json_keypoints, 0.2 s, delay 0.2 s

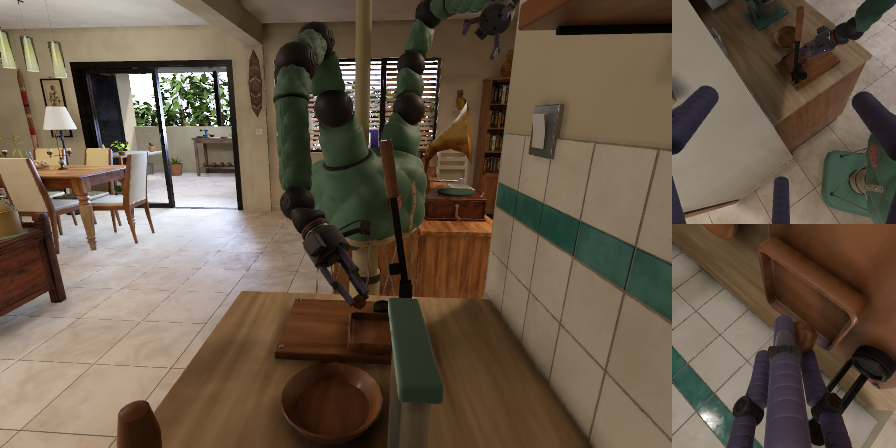R 467 -488 91, 81 0 -59, -59 -1 -81, 28. L 388 34 617, 23 -79 -57, -86 -43 25, 102. Camera 920 -930 413, -73 62 -28, 65 76 0
{"right": {"points": [370.1, -488.1, 161.1, 481.4, -487.8, 110.3, 453.0, -488.2, 71.0]}, "left": {"points": [360.4, 128.8, 685.1, 335.0, 7.7, 632.0, 440.5, 60.6, 601.1]}}

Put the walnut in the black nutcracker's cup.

{"right": {"points": [324.3, -432.6, 166.1, 432.7, -411.5, 113.9, 406.4, -416.5, 77.1]}, "left": {"points": [360.4, 129.2, 684.9, 335.2, 8.1, 631.9, 440.7, 61.0, 601.1]}}
